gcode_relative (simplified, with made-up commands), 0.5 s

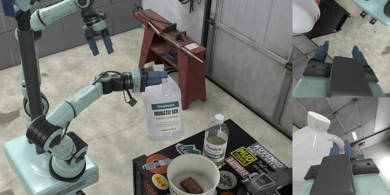R 332 -309 1332, 90 -43 -1, -13 -28 95, 22. L 260 13 1314, 6 -40 -91, -33 86 -40, 78. Camera -400 -1193 2138, 47 63 -62, 80 -59 0

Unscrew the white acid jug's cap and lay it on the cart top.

T1 G91 G1 X-28.5 Y24.3 Z-2.5 A-5.2 B2.4 C11.5 S0.4
T2 G91 G1 X21.5 Y-59.9 Z21.6 A-6.1 B-7.1 C-17.6 S71.9
